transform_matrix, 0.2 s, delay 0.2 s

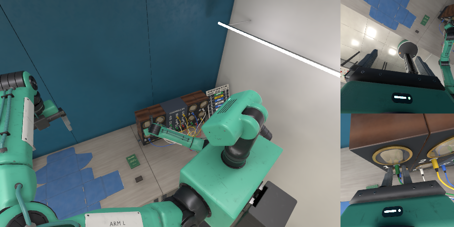R 729 -145 195, 64 -21 -74, -30 -95 1, 26. L 528 399 780, 0 0 -100, 0 -100 0, 110. Base. Camera -34 391 1283, 50 -50 -70, -70 -71 1
right matrix: 0.704 -0.299 0.644 0.729 -0.216 -0.954 -0.207 -0.145 0.677 0.006 -0.736 0.195; gripper: 0.026
left matrix: 1.000 0.000 -0.002 0.528 0.000 -1.000 -0.002 0.399 -0.002 0.002 -1.000 0.780; gripper: 0.110
base: 0.000 0.000 0.000

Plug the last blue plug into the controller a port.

right matrix: 0.703 -0.308 0.642 0.719 -0.222 -0.951 -0.213 -0.143 0.676 0.007 -0.737 0.223
left matrix: 1.000 0.000 -0.001 0.528 0.000 -1.000 -0.001 0.399 -0.001 0.001 -1.000 0.780
